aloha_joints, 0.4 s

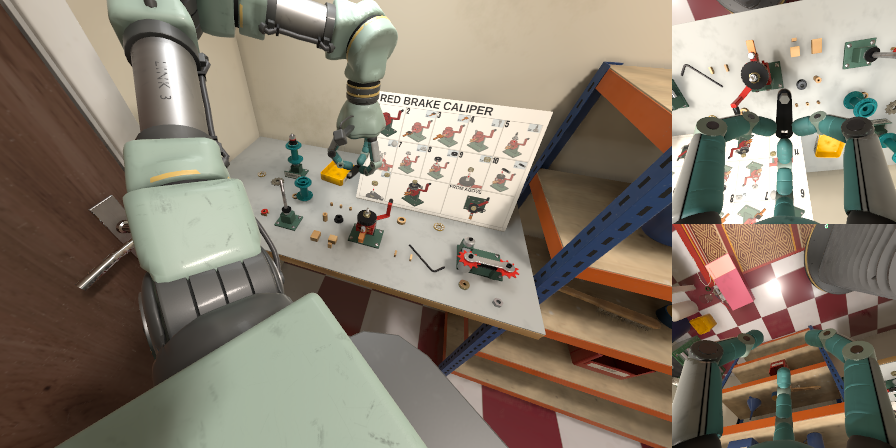R joints 110 74 -75 124 -127 151 99, 328 -361 235, 0 0 -100, 26 96 0, 55, tips 0 -35 147, 30 18 147, -31 18 147. L joints -15 124 11 110 -87 88 146, 390 436 186, 0 0 -100, -84 54 0, 19, tips 0 19 132, 16 -9 132, -14 -7 132. Torso joints 319. Base. Head 55 46. Camera 77 72 505, 39 57 -72, 82 -57 0
[-0.253, 2.165, 0.196, 1.927, -1.510, 1.530, 2.540, 0.13, 0.000, 0.019, 0.132, 0.016, -0.009, 0.132, -0.014, -0.007, 0.132, 1.927, 1.288, -1.309, 2.169, -2.218, 2.636, 1.734, 0.38, 0.000, -0.035, 0.147, 0.030, 0.018, 0.147, -0.031, 0.018, 0.147, 0.319, 0.000, 0.000, 0.000, 0.960, 0.800]

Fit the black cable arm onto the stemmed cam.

[-0.253, 2.164, 0.195, 1.927, -1.510, 1.531, 2.540, 0.11, 0.000, 0.017, 0.131, 0.013, -0.006, 0.130, -0.013, -0.007, 0.131, 1.927, 1.288, -1.309, 2.169, -2.218, 2.637, 1.734, 0.39, 0.000, -0.035, 0.147, 0.030, 0.019, 0.147, -0.031, 0.018, 0.146, 0.319, 0.000, 0.000, 0.000, 0.957, 0.800]
